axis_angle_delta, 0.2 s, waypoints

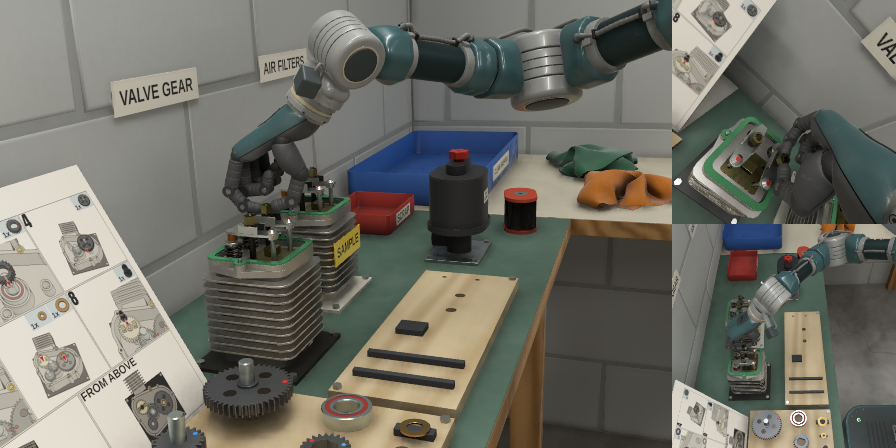R 616 -56 994, 0 1 -100, 99 15 0, 1, tips 15 35 107, 21 58 108, 7 45 71, -10 41 64, -21 40 58. Base. Camera 176 746 1240, 38 -88 -28, -92 -39 -5

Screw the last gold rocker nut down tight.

position: 0.0 0.0 0.0; gripper: 0.5; thumb: 0.4 -0.3 -0.1; index: -0.2 0.3 -0.1; middle: 0.0 0.0 -0.1; ring: 0.0 0.0 0.0; little: 0.0 0.0 0.0
base: 0.0 0.0 0.0
